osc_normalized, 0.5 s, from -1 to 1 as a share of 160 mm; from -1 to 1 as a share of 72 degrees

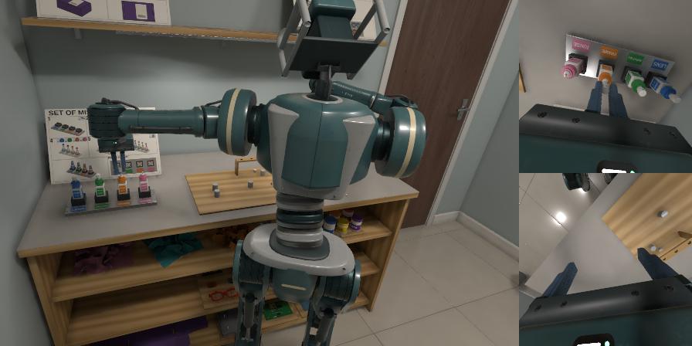R 416 3 256, 0 0 -100, 0 100 0, 110. L 163 661 137, 0 0 -100, -51 86 0, 13. Base. Camera -767 36 663, 89 11 -44, 17 -98 8

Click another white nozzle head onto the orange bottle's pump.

[0.000, 0.000, 0.000, 0.000, 0.000, 0.000, -1.00, -0.001, -0.016, -0.034, 0.000, 0.000, 0.000, 1.00, 0.000, 0.000, 0.000]
